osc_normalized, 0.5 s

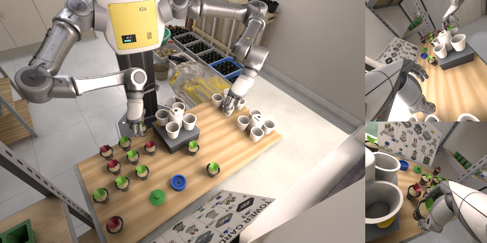R 530 -115 101, 0 1 -100, 89 -45 0, 40, tips 14 21 134, 26 77 136, 7 77 135, -11 44 65. L 603 296 176, 0 0 -100, -54 84 0, 68, tips 12 -8 134, 26 -93 135, 7 -93 136, -11 -43 71. Camera 1094 -166 795, -59 27 -76, 38 92 3

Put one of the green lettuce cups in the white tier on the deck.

[0.064, 0.223, 0.675, -0.003, -0.004, 0.188, 0.51, 0.000, 0.000, 0.000, 0.006, 0.003, 0.001, 0.000, 0.000, 0.000, 0.000, 0.007, -0.018, 0.003, 0.018, -0.005, 0.000, 0.000, 0.000, -0.33, 0.000, 0.000, 0.000, 0.000, 0.000, 0.000, 0.000, 0.000, 0.000, 0.000, 0.000, 0.000]
